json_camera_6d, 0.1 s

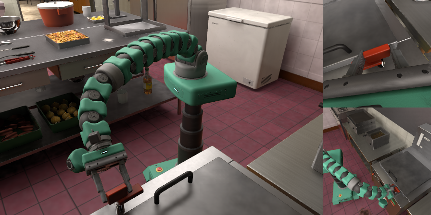R -115 220 666, 41 83 -39, -88 25 -40, 56. Camera 1505, -1 -86 -51
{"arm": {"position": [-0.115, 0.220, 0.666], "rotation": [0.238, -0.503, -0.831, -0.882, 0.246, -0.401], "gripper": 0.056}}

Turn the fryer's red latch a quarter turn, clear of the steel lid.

{"arm": {"position": [-0.115, 0.220, 0.666], "rotation": [0.236, -0.503, -0.831, -0.883, 0.245, -0.400], "gripper": 0.085}}
